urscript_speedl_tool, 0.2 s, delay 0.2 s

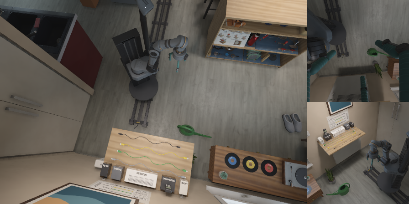R 139 1185 660, 0 100 0, 90 0 43, 128. Base. Camera 1368, -5 96 26, 100 6 0

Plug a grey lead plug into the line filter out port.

speedl(in_tool([0.000, 0.000, 0.000, 0.00, 0.00, 0.00]), a=5)
rq_move(0)
set_base([0.203, -0.163, 0.20])
